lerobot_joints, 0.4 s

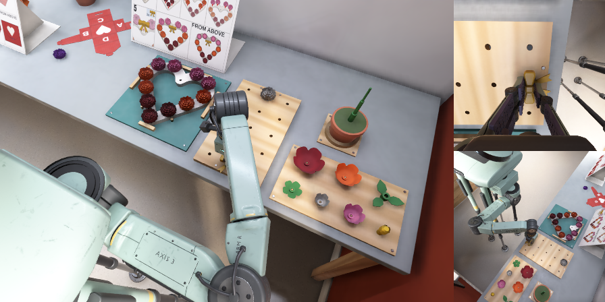R joints 97 97 -76 130 -76 96 -56, 530 -181 861, 0 0 -100, -100 -1 0, 18. Torso joints 591. Base. Camera 193 -352 1590, 43 23 -87, 46 -89 -1
{"j1.pos": 96.8, "j2.pos": 96.7, "j3.pos": -76.0, "j4.pos": 130.3, "j5.pos": -75.7, "j6.pos": 96.2, "j7.pos": -55.6, "grip.pos": 15, "t1.pos": 590.7, "forward.pos": 0.0, "left.pos": 0.0, "turn_left.pos": 0.0}

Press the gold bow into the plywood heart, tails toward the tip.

{"j1.pos": 95.8, "j2.pos": 98.9, "j3.pos": -72.2, "j4.pos": 128.6, "j5.pos": -71.7, "j6.pos": 98.0, "j7.pos": -55.2, "grip.pos": 0, "t1.pos": 590.7, "forward.pos": -0.1, "left.pos": -0.1, "turn_left.pos": 0.0}
